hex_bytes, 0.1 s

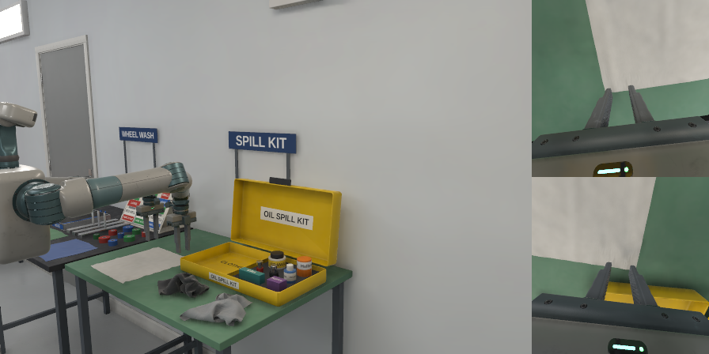R -382 632 1906, 0 100 0, 70 0 72, 38. L -568 630 2087, 0 100 0, -69 0 -72, 35. Base. Camera 697, 0 16 99, 100 1 0

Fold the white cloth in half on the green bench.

7FD71E78A800800800B3A7FA8E2786800800800B32800800800
